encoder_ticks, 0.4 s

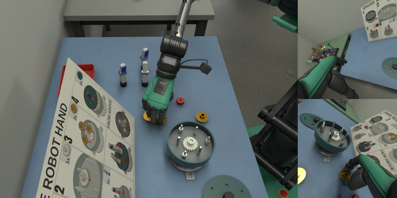R joints 95 81 -98 113 77 -41 12, 508 -301 27, -1 0 -100, 91 42 -1, 21, tips 15 29 125, 24 64 126, 6 66 125, -10 40 66, -21 39 60. L joints 86 49 -51 112 60 -98 50, 543 178 241, 0 0 -100, -100 0 0, 96, tips 15 12 123, 21 -106 124, 4 -106 125, -12 -107 122, -28 -104 102. Torso joints 195. Base. Camera 849 8 686, -42 -46 -78, -75 66 2
3124,2972,933,3334,2921,1578,2179,21,15,29,125,24,64,126,6,66,125,-10,40,66,-21,39,60,3029,2603,1469,3321,2726,936,2613,96,15,12,123,21,-106,124,4,-106,125,-12,-107,122,-28,-104,102,195,0,0,2048

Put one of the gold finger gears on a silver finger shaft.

3122,2973,933,3334,2920,1584,2172,4,15,36,125,24,53,126,6,56,126,-10,40,65,-21,39,60,3029,2602,1469,3321,2726,936,2613,96,15,12,123,21,-106,124,4,-106,125,-12,-107,122,-28,-104,102,195,0,0,2048
